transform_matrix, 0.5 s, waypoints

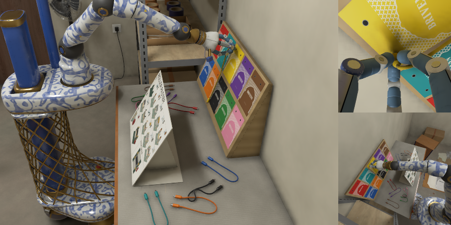R 773 -138 333, 91 11 -39, -25 91 -34, 7, tips 0 -9 146, 12 6 147, -11 5 147. Base. Camera 328 -1496 963, 10 81 -57, 99 -12 -1
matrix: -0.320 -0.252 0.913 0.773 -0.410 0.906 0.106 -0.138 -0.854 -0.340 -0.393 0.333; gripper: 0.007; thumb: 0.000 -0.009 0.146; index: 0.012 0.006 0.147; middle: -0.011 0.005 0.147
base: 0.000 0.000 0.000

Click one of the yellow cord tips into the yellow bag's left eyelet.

matrix: -0.321 -0.252 0.913 0.781 -0.410 0.906 0.106 -0.138 -0.854 -0.340 -0.393 0.329; gripper: 0.000; thumb: 0.000 -0.001 0.142; index: -0.001 -0.001 0.139; middle: 0.003 -0.002 0.139
